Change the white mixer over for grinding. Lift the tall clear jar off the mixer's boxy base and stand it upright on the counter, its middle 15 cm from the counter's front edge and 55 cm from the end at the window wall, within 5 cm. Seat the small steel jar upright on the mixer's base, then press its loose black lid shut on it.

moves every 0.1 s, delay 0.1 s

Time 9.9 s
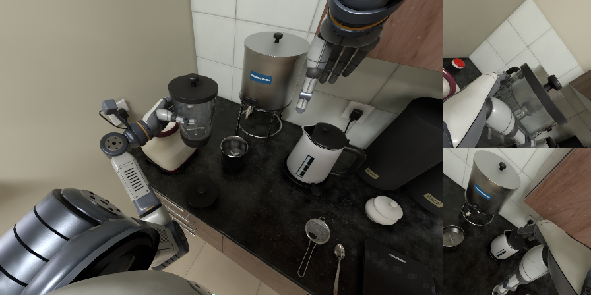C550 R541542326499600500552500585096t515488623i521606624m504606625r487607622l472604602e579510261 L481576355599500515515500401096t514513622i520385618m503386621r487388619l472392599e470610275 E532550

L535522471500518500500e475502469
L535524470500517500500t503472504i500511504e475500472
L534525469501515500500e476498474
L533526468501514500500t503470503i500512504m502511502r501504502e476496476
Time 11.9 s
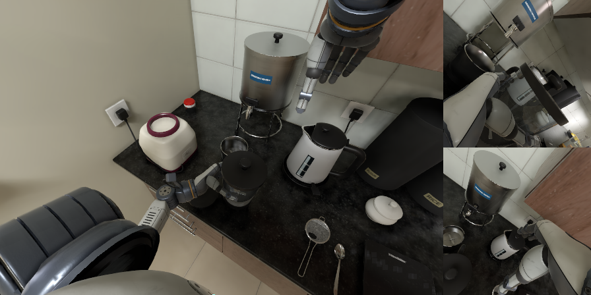C550 R541542326499600500552500585096t515488623i521606624m504606625r487607622l472604602e579510261 L514619323596498474474502404096t514512622i520385618m503386621r487389619l472392599e446607249 E532550

L498506500e499501504
L499505500e498500504
L499505500e497499504
L500504500e496499504
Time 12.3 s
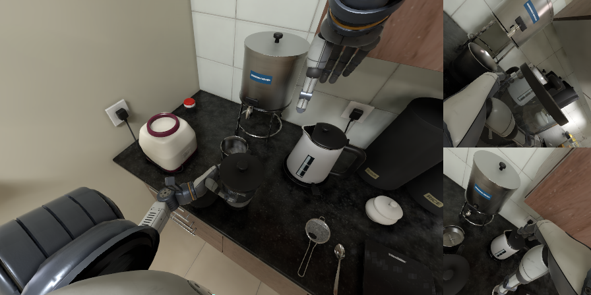C550 R541542326499600500552500585096t515488623i521606624m504606625r487607622l472604602e579510261 L513622323596495474474504404096t514512622i520385618m503386621r487389619l472392599e445607250 E532550

L500503500500500500500e497500502
L500502499
Lt499468503i499514504r500506502
hold
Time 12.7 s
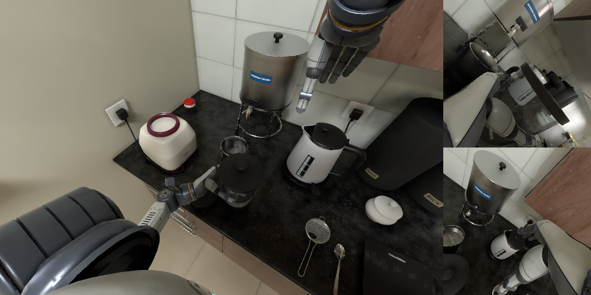C550 R541542326499600500552500585096t515488623i521606624m504606625r487607622l472604602e579510261 L513622324596495474474505404096t516512622i521385618m504386621r487389619l472392599e444607251 E532550

L501502500t499476503i499510503m501509502r500505502
Lt500492502i500503502m500503501r500501500
Lt500501499i500499499m500499499r500499499l500499499
Lt500503499i500497498m500497498r500496498l500497498
Lt499504497i500495496m500495496r500496497l500495496
Lt499511493i499491494m499493495r500491494l500491493
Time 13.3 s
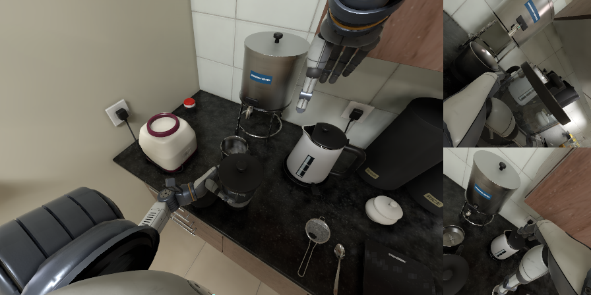C550 R541542326499600500552500585096t515488623i521606624m504606625r487607622l472604602e579510261 L513623324596495474474504404096t516516620i522382616m505383619r487386617l472389597e444607251 E532550

Lt499511494i499495497m499495497
Li500501501m500498499
Li500503503
Lt500501499
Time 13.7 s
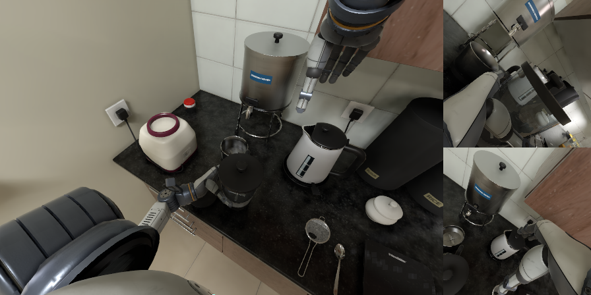C550 R541542326499600500552500585096t515488623i521606624m504606625r487607622l472604602e579510261 L513623324596495474474504404096t515527615i521379614m504378616r487379612l471382591e444607251 E532550

hold
hold
L494500501
L488500503e490497504
L483500505
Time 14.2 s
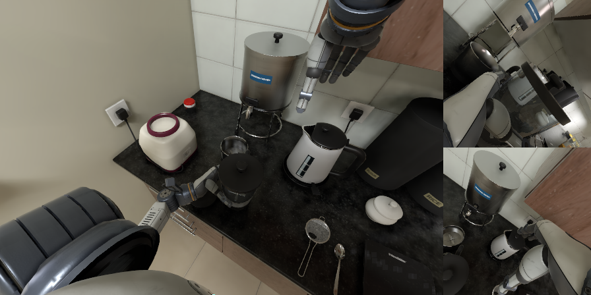C550 R541542326499600500552500585096t515488623i521606624m504606625r487607622l472604602e579510261 L512623324596495474474504404096t515527614i521380615m504379616r487378612l472382591e444607252 E532550

L480500506
L479500506
L481500506
L489500503
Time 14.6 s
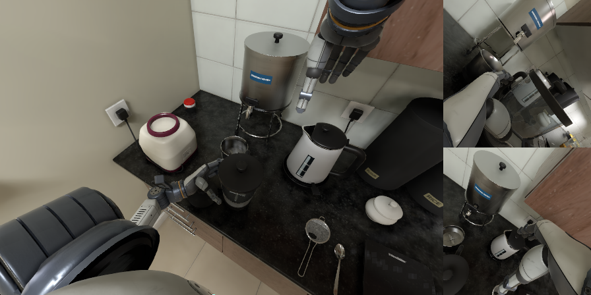C550 R541542326499600500552500585096t515488623i521606624m504606625r487607622l472604602e579510261 L503623326596495474474504404096t515527614i521380615m504379616r487378612l472382591e439605254 E532550

hold
L500500500
hold
L499499501
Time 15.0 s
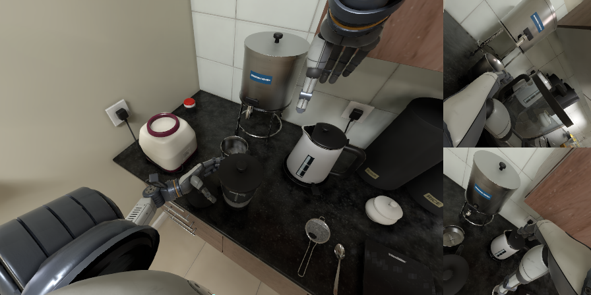C550 R541542326499600500552500585096t515488623i521606624m504606625r487607622l472604602e579510261 L501623327596495474474504404096t515527614i521380615m504379616r487378612l472382591e438605254 E532550

L492498504503502504500
L484495508507504508500
L483489513510507512500
L488484517513508515500
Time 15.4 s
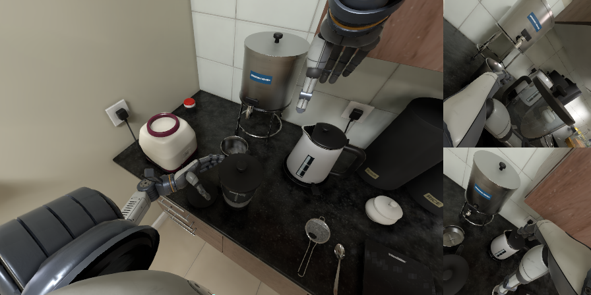C550 R541542326499600500552500585096t515488623i521606624m504606625r487607622l472604602e579510261 L496621329595505470469509405096t515527614i521380615m504379616r487378612l472382591e435604257 E532550

L495480520515509518500
L500479522517510520500
L504481521517511520500e481480537
L508483521517510520500e485478539
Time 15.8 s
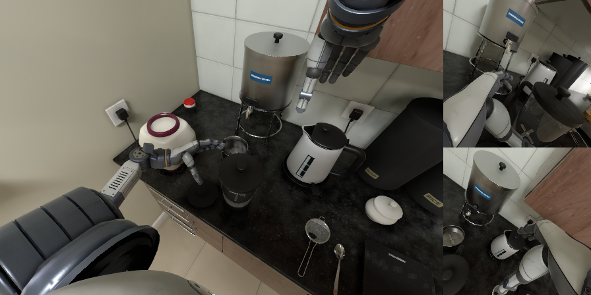C550 R541542326499600500552500585096t515488623i521606624m504606625r487607622l472604602e579510261 L494614338584539462452519414096t515527614i521380615m504379616r487378612l472382591e425598269 E532550

L511486521517510519500
L512490521517510520500
L514493520517510520500
L516496519518511520500
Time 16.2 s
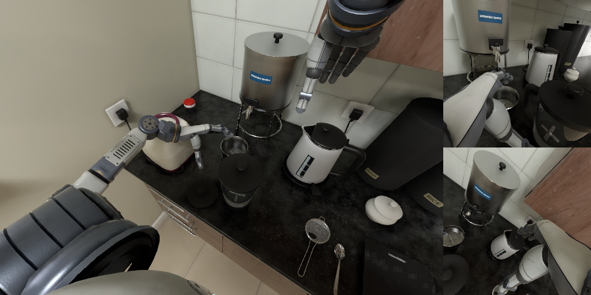C550 R541542326499600500552500585096t515488623i521606624m504606625r487607622l472604602e579510261 L498610347560572464433520429096t515527614i521380615m504379616r487378612l472382591e421589287 E532550

L517500519518511520500
L518502519517510520500
L519505518517509519500
L520508517517510519500
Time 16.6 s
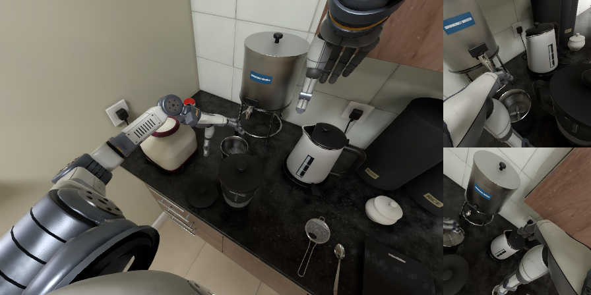C550 R541542326500600500552500585096t515488623i521606624m504606625r487607622l472604602e579510261 L505612357525595481416512447096t515527614i521380615m504379616r487378612l472382591e429581305 E532550

L519510514515509516500
L518510512513507513500
L513512508509505509500
L509513505506503506500
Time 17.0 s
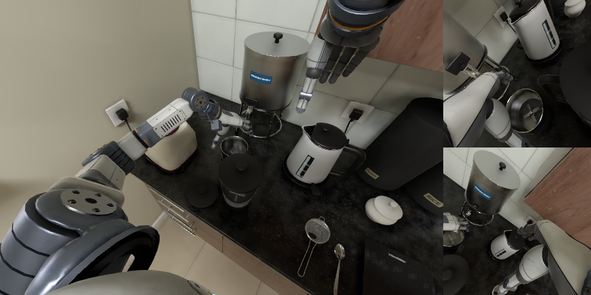C550 R541542326499600500552500585096t515488623i521606624m504606625r487607622l472604602e579510261 L510616363504600496409502458096t515527614i521380615m504379616r487378612l472382591e437581311 E532550

L504509503503502503500
hold
hold
hold
L500509500t500509493i500491492m500491492r500492493l499495495
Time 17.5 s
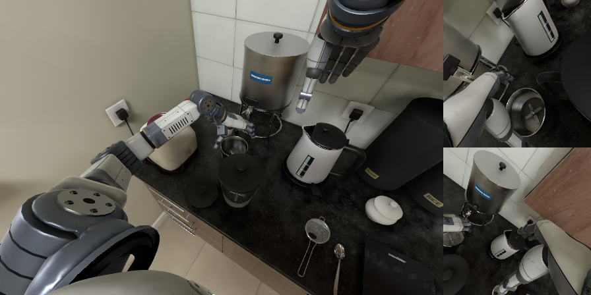C550 R541542326499600500552500585096t515488623i521606624m504606625r487607622l472604602e579510261 L512619364500600500408500460096t515527614i521380615m504379616r487378612l472382591e440582312 E532550

L500517500
L500520500r500493494l499496495
L500519500t500502497l499496495
L500517499
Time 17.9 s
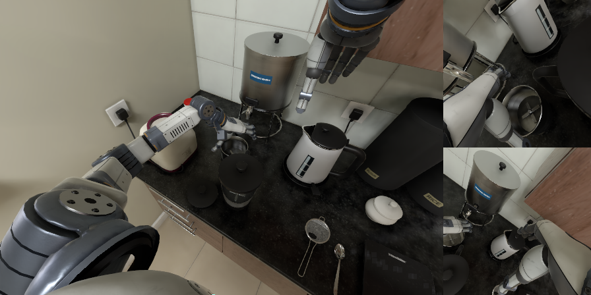C550 R541542326499600500552500585096t515488623i521606624m504606625r487607622l472604602e579510261 L512625364500600500408500460096t515535608i521371608m504370608r487371606l471378588e441584311 E532550

L500513499
L499507500
L500502500
hold
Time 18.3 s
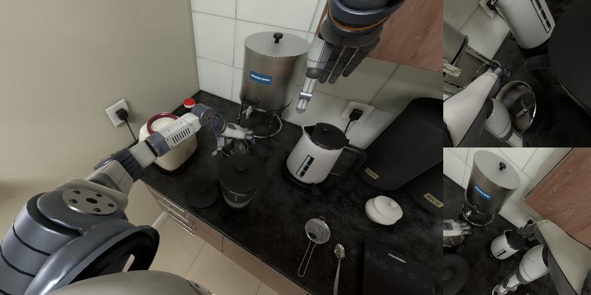C550 R541542326499600500552500585096t515488623i521606624m504606625r487607622l472604602e579510261 L512631364500600500408500460096t515536606i521371607m504370608r487370605l470376585e441585310 E532550

hold
Lt500496505i500505504m500505504r500505504l502505506
hold
Lt500496504i500504504m500505504r500505504l501505505
Lt500497503i500503504m500504504r500504504l501505505
Lt500497502i500504503m500504504r500504504l500504504
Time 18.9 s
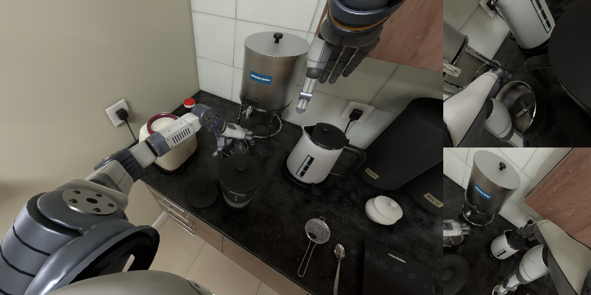C550 R541542326499600500552500585096t515488623i521606624m504606625r487607622l472604602e579510261 L512631364500600500408500460096t515532611i521375611m504375612r487375609l471381591e441585310 E532550

Lt500497502i500506505m500504504r500505504l500504503
Lt500497502i500507505m500505504r500506504l500505504
Lt500497502m500506504r500506504l500505504
Lt500497502i500507504m500506504r500505503l500505504
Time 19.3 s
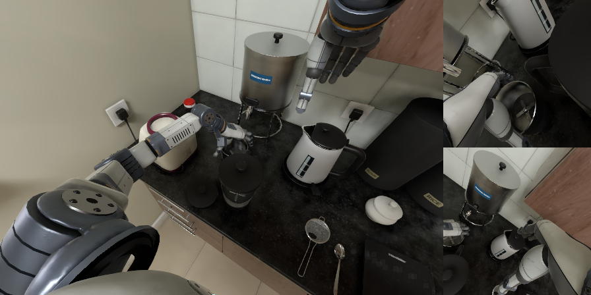C550 R541542326499600500552500585096t515488623i521606624m504606625r487607622l472604602e579510261 L512631364500600500408500460096t515528614i521381617m504380617r487380614l472387596e441585310 E532550

Lt500496502i500507504m500506503r500505503l500505504
Lt500495502m500505503r500505503l500505503
Lt500495503i500501500m500505503r500504503l500505503
Lt500496503m500504503r500504503l500504503
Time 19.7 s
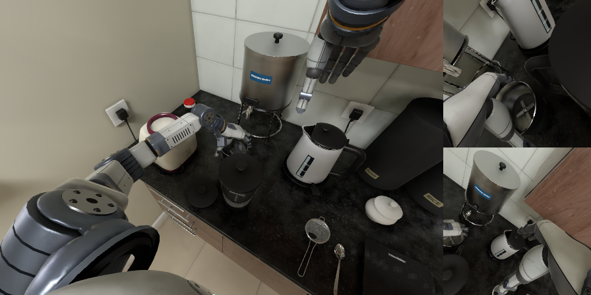C550 R541542326499600500552500585096t515488623i521606624m504606625r487607622l472604602e579510261 L512630364500600500408500460096t515523617i521388621m504387622r487387618l472393601e441585310 E532550

Lt500496503m500505503r500505503l500502501
Lt500496502i500499500m500501500r500506502l500501501
Lt500494503i500498499m500500499r500506501
Lt500494503r500505500
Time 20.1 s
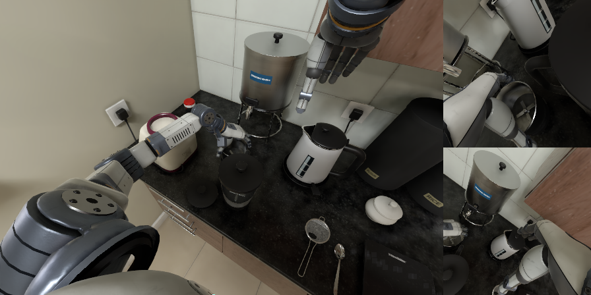C550 R541542326499600500552500585096t515488623i521606624m504606625r487607622l472604602e579510261 L512630364500600500408500460096t515518620i521388620m504390624r488393622l472397603e441585310 E532550

Lr500499500l500502501
Lt500495502l500503502
Lt500492502i500503501m500502500l500498499
Lt500478504i500510503m500506501r500501500
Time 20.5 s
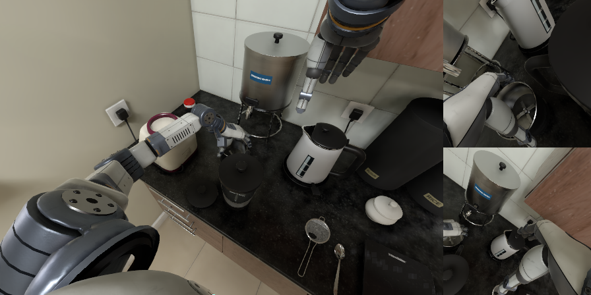C550 R541542326499600500552500585096t515488623i521606624m504606625r487607622l472604602e579510261 L512631364500600500408500460096t515513623i521386619m504390623r487394622l472399604e441585310 E532550

Lt501466504i499516505m500510502r500504501
Lt500465502i499515504m500512502r501506502
Lt500465502i499518505m500516503r501507502l500502501
Lm500517503r501508502
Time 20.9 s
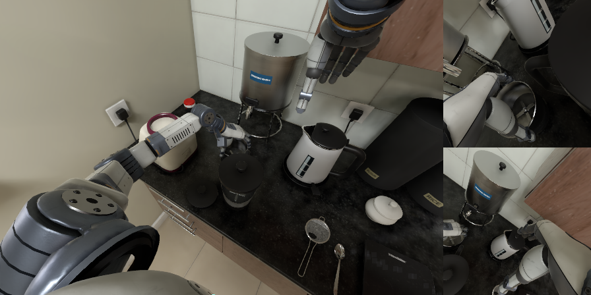C550 R541542326499600500552500585096t515488623i521606624m504606625r487607622l472604602e579510261 L512630364500600500408500460096t516505625i521391621m504390623r487392621l472396602e441585310 E532550

Lt499466502r501509502
hold
L500497500
L499490500
L497480502501499500500t498463502i499516505m501515502r502507502
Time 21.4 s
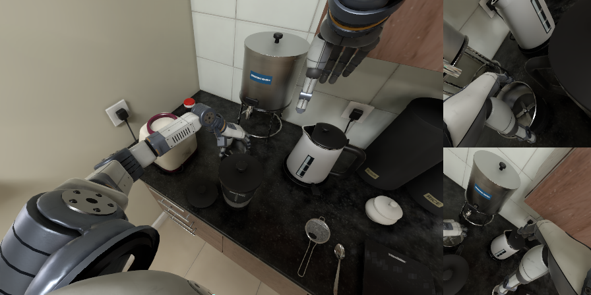C550 R541542326499600500552500585096t515488623i521606624m504606625r487607622l472604602e579510261 L512630364500600499408499460096t516507624i521392622m504391624r486394622l472398603e441585310 E532550

L494474504
L486468505
L477463507
L471458509
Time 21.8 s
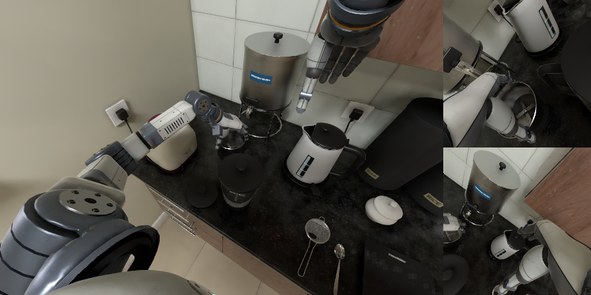C550 R541542326499600500552500585096t515488623i521606624m504606625r487607622l472604602e579510261 L505616366500600500409500459096t516507624i522391622m504391624r487393622l472398603e436579312 E532550

L469456508500499500500
L469456506t497463502
L469456503
L468455502500499500500
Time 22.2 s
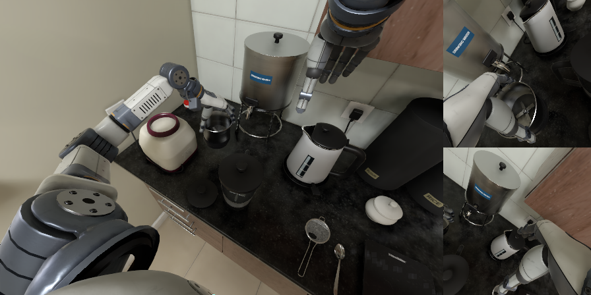C550 R541542326499600500552500585096t515488623i521606624m504606625r487607622l472604602e579510261 L493599368500600500409500458096t515507624i522391622m504391624r487393622l472398603e430572312 E532550

L468456501499498500500
L466459501
L461463503500499500500
L456469506500499501500
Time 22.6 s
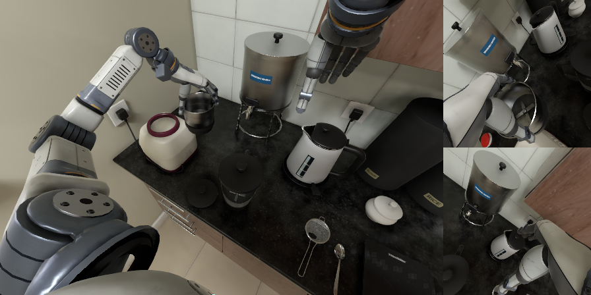C550 R541542326499600500552500585096t515488623i521606624m504606625r487607622l472604602e579510261 L476579368500600500410501456096t515507624i522391622m504391624r487393622l472398603e421560311 E532550

L452478508500499501500
L452486511500499500500
L453494513
L459501513i498517504m502515502r503508502
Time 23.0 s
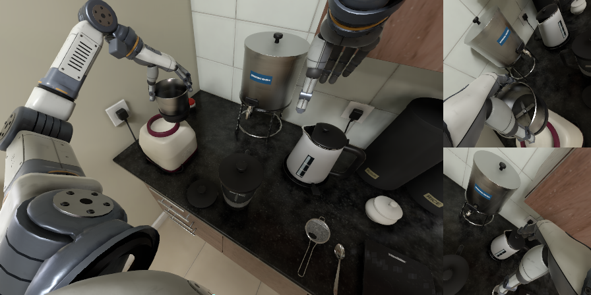C550 R541542326499600500552500585096t515488623i521606624m504606625r487607622l472604602e579510261 L458572372500600500411500455096t515507624i522391622m504391624r487393622l472398603e417555308 E532550

L467508511
L478514507
L487516504
L494513502
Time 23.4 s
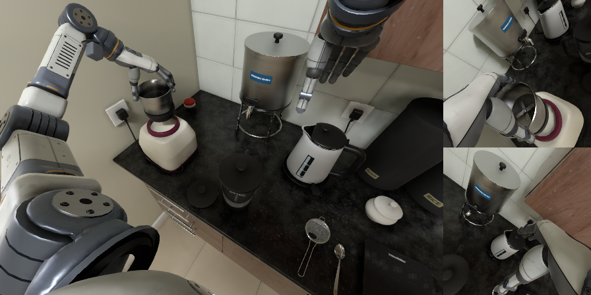C550 R541542326499600500552500585096t515488623i521606624m504606625r487607622l472604602e579510261 L445577376501600500411500455096t515507624i522391622m505391625r487393622l472398603e416554308 E532550

hold
L500500500
hold
hold
L501505498500499500500
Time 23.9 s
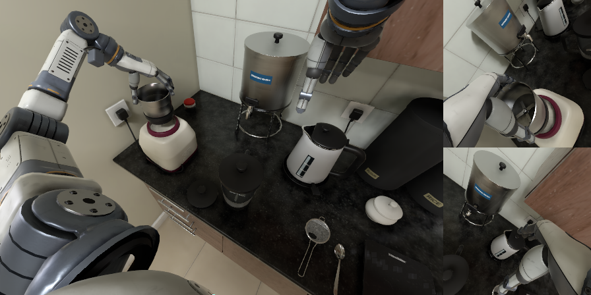C550 R541542326499600500552500585096t515488623i521606624m504606625r487607622l472604602e579510261 L444579376500600500411500455096t515507624i522391622m505391625r487393622l472398603e416555307 E532550

L501511496499499499500t499463502i497516504r502509502
L500515496
L499514498499500499500
L500512499
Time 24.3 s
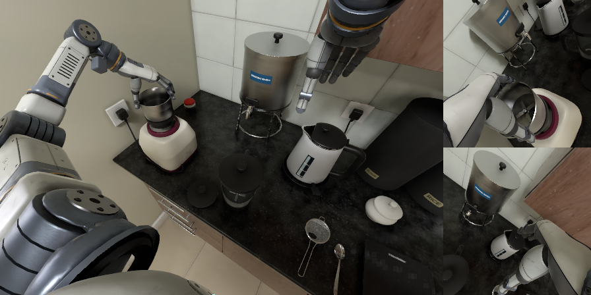C550 R541542326499600500552500585096t515488623i521606624m504606625r487607622l472604602e579510261 L444584375501600499411500455096t515507624i522391622m505391625r487393622l472398603e414556305 E532550

L500510499
L500508499
L500505500
L500503500
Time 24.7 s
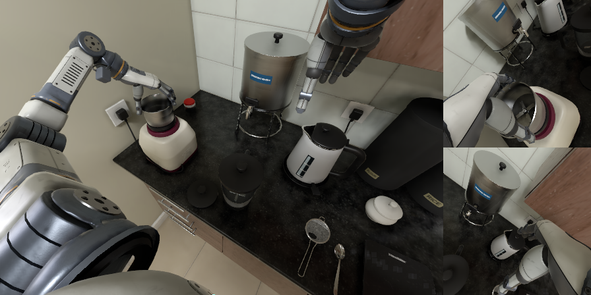C550 R541542326499600500552500585096t515488623i521606624m504606625r487607622l472604602e579510261 L444588375502600498411501455096t515507624i522391622m505391625r487393622l472398603e414558304 E532550

Lt500463502i496515504
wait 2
L500503500t500482503i498508502m500507501r501505501
Lt500501500i500501500m500501500r501500500
Lt500502500i500498499m500498499r500498499l500498499
Lt500502500i500496498m500496498r500496498l500495497
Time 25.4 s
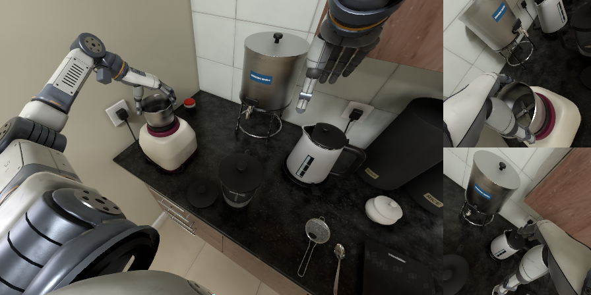C550 R541542326499600500552500585096t515488623i521606624m504606625r487607622l472604602e579510261 L444589375502600499411501455096t515509624i521390621m504391624r487393622l472398603e414558304 E532550

Lt500508496i500489492m500490493r500490494l501493495
Lt500520488i500482486m500483486r500483488l497481483
Lt501526480i500486489m500489491r501487490l498484486
Lt499517486m500492493
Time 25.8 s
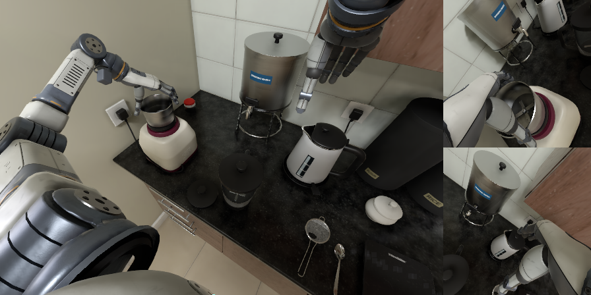C550 R541542326499600500552500585096t515488623i521606624m504606625r487607622l472604602e579510261 L444589375502600498411501455096t515520619i521379614m504380617r487382615l472388596e414558304 E532550

Lt500505495i499500500r500495495l500497497
Li500501501
Lt500498502
Lt500498501
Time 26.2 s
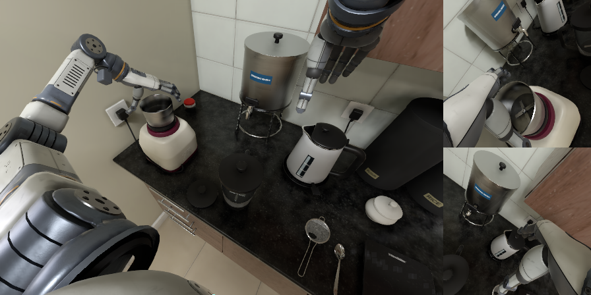C550 R541542326499600500552500585096t515488623i521606624m504606625r487607622l472604602e579510261 L444589375502600498411501455096t515535607i521372609m504372610r487372606l470377586e414558304 E532550

Lt500499501
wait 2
L500488500t500494506i500511509m500511509r500510509l502511511
L501474500t500488509
L505464497t500488508i500512509m500512509r500511509l501511510
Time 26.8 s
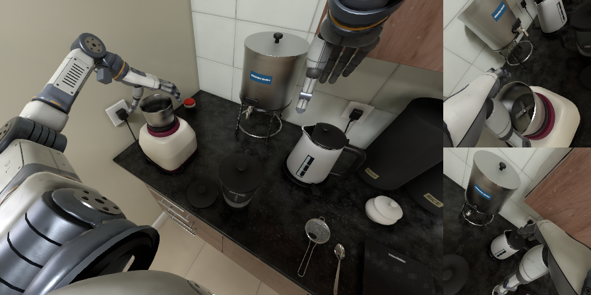C550 R541542326499600500552500585096t515488623i521606624m504606625r487607622l472604602e579510261 L444587375502600498411501455096t515533610i521375611m504374612r487374608l471379589e414557305 E532550

L510463492i500513508m500512508r500513508l500511508
L518477486t500496502i500513507m500512506r500513507l500510507e496496496
L525495482500499500500t500497502i500514505m500513504r500513504l501512507e495508492
L527505481t500496502i500512502m500512501r500512501e497516492
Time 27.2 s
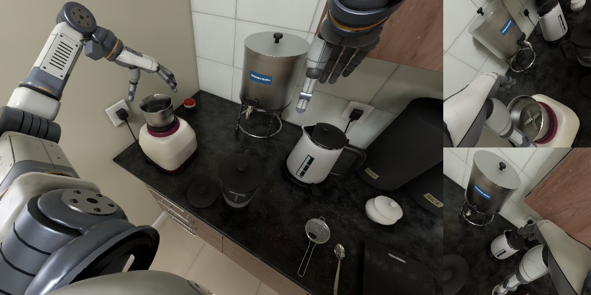C550 R541542326499600500552500585096t515488623i521606624m504606625r487607622l472604602e579510261 L449574371501600499411501455096t515521618i521391623m504391624r488390620l472395602e414553305 E532550

L531515481500498499500t500493504i500510501m500513500r500512500l500509504
L535527482500497499500t500492504i500513500m500512500r500512500l500510504
L532537486500497500500t500489503i500513500m500512500r500512500l500509503
L528544490500497500500t500488502i500512500m500512500r500512500l500509501
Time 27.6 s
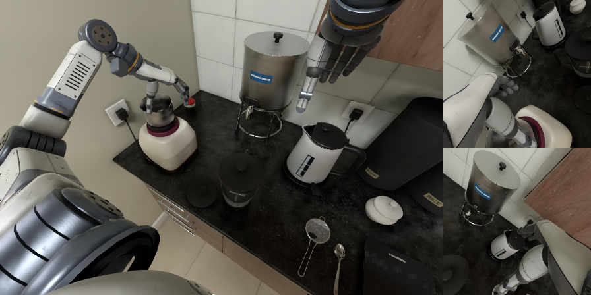C550 R541542326499600500552500585096t515488623i521606624m504606625r487607622l472604602e579510261 L465582363501600499413501451088t515513623i521410625m504409625r488408621l472409608e414565301 E532550

L522549494500497500500t500490501i500505500m500506500r500505500
L517550495500497500500t500487500i500504500m500505500r500505500l500504500
L513551489501497500500t500488500m500503500r500504500l500502500
L510549482501497500500t500488500i500502500
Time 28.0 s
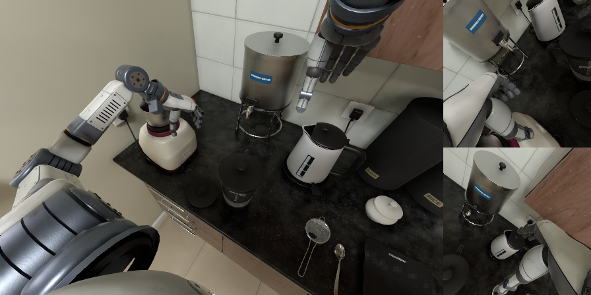C550 R541542326499600500552500585096t515488623i521606624m504606625r487607622l472604602e579510261 L474604360501600499415500447063t515497624i521419625m504418625r488418621l473417609e416577295 E532550

L509544472501497500500t500498500i500503500
L508536464500497500500t501488499i500508499m500505499
L508527457500498501500t500497500i500501500m500501500
L509521454500498501500t500485499i500505500m500503500
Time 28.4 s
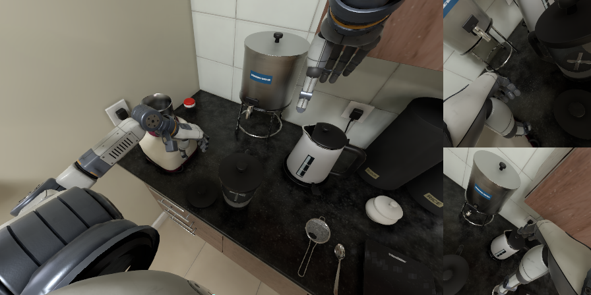C550 R541542326499600500552500585096t515488623i521606624m504606625r487607622l472604602e579510261 L478621349501600500417500444052t515489624i521423625m504421625r488420622l473418609e416584285 E532550

L509516458500498500500t499501501i500496501m500498501
L509513465t500503500
L506513476500499500500t500506500
L504514485
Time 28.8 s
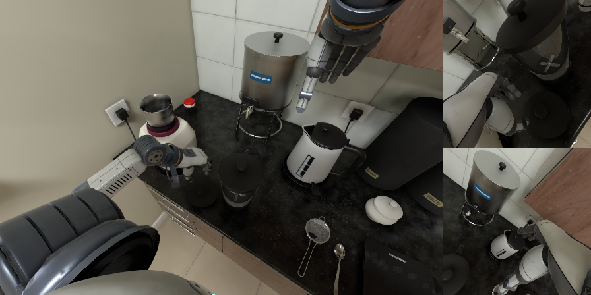C550 R541542326499600500552500585096t515488623i521606624m504606625r487607622l472604602e579510261 L482628331500600500419500442046t515483625i521423626m504421625r488420622l473418609e415588271 E532550

L502509492
hold
hold
L501509500t500499500l500501500
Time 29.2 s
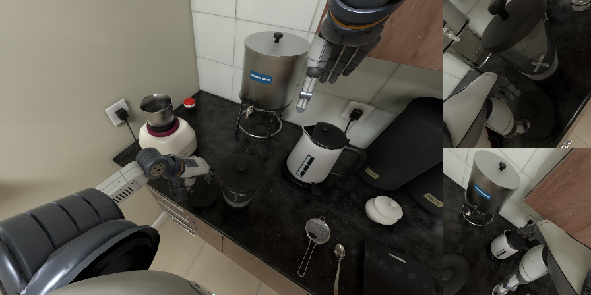C550 R541542326499600500552500585096t515488623i521606624m504606625r487607622l472604602e579510261 L483632327500600500419500441050t515486624i521421626m504421626r488420622l473418609e415589266 E532550

L503518499
L503520499
L501517500
L500514500
